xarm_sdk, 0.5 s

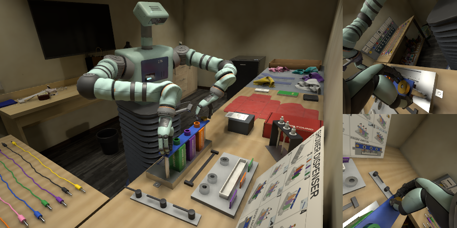R 558 -302 154, 2 0 -100, 51 -86 1, 10, tips 23 32 102, 20 51 104, 7 57 105. L 480 -13 153, 0 -1 -100, 27 96 -1, 42, tips 13 -11 104, 20 -67 105, 6 -66 105. Base. Camera 1030 -657 544, -71 58 -40, 65 76 -6
right.set_servo_cartesian([558.3, -301.6, 153.7, 179.6, -0.8, 30.4])
right.set_gripper_position(102)
right.move_thumb(22.9, 31.7, 102.0)
right.move_index(19.8, 50.9, 104.1)
right.move_middle(7.5, 57.1, 105.2)
left.set_servo_cartesian([480.4, -13.4, 152.6, -179.4, 0.0, 164.3])
left.set_gripper_position(447)
left.move_thumb(13.1, -11.4, 104.0)
left.move_index(19.8, -66.6, 105.1)
left.move_middle(5.6, -66.2, 104.9)
base.move(0.0, 0.0, 0.0)

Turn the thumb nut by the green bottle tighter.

right.set_servo_cartesian([552.7, -305.6, 154.6, 179.7, -0.7, 24.7])
right.set_gripper_position(0)
right.move_thumb(16.7, 52.7, 92.7)
right.move_index(17.6, 36.7, 99.5)
right.move_middle(4.0, 36.9, 98.2)
left.set_servo_cartesian([478.4, -15.6, 153.8, -179.5, 0.1, 164.3])
left.set_gripper_position(451)
left.move_thumb(13.3, -11.6, 103.9)
left.move_index(19.9, -66.9, 105.1)
left.move_middle(5.7, -66.4, 105.0)
base.move(0.1, -0.3, 0.0)
